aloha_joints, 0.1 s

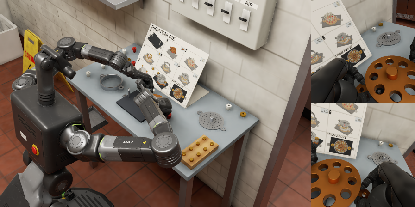R joints 125 59 -109 128 64 -67 102, 490 -183 107, 10 33 -94, 95 -32 -1, 7, tips 16 31 124, 15 61 126, 7 45 63, -10 43 56, -22 42 51. L joints 103 26 -86 101 70 -60 70, 532 -51 107, -11 -34 -93, -95 31 0, 5, tips 15 -34 125, 15 -64 126, 7 -45 63, -10 -42 56, -22 -41 51. Torso joints 184. Base. Camera -343 -1055 1245, 51 54 -67, 73 -68 0
[1.796, 0.453, -1.496, 1.761, 1.224, -1.048, 1.218, 0.05, 0.015, -0.034, 0.125, 0.015, -0.064, 0.126, 0.007, -0.045, 0.063, -0.010, -0.042, 0.056, -0.022, -0.041, 0.051, 2.186, 1.028, -1.905, 2.239, 1.117, -1.167, 1.775, 0.07, 0.016, 0.031, 0.124, 0.015, 0.061, 0.126, 0.007, 0.045, 0.063, -0.010, 0.043, 0.056, -0.022, 0.042, 0.051, 0.184, 0.000, 0.000, 0.000]

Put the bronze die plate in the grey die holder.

[1.814, 0.557, -1.505, 1.891, 1.150, -1.121, 1.399, 0.00, 0.021, -0.077, 0.102, 0.024, -0.020, 0.100, 0.007, -0.045, 0.063, -0.010, -0.042, 0.056, -0.021, -0.041, 0.052, 2.162, 0.954, -1.887, 2.169, 1.159, -1.064, 1.659, 0.00, 0.020, 0.071, 0.104, 0.025, 0.015, 0.097, 0.007, 0.045, 0.062, -0.010, 0.043, 0.056, -0.021, 0.041, 0.052, 0.184, 0.000, 0.000, 0.000]
